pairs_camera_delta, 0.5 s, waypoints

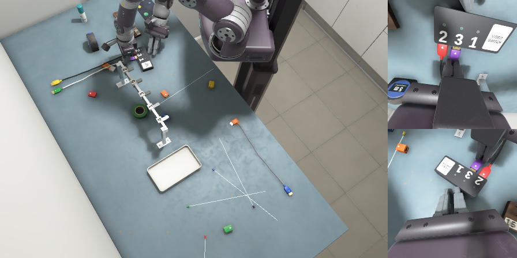R -185 -349 1524, -27 85 45, -93 -35 11, 14. L -298 -307 1504, -15 44 89, 39 85 -35, 6. Base. Camera 1292, 5 -39 -92

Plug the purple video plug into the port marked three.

R: position x=-2 y=+1 z=+0 rotation rx=-0.1 ry=-0.1 rz=+0.1 grip=+1 | L: position x=+6 y=-2 z=+2 rotation rx=+0.1 ry=+0.2 rz=-0.1 grip=-6 | base forward=+0 left=+0 turn_left=+0.0
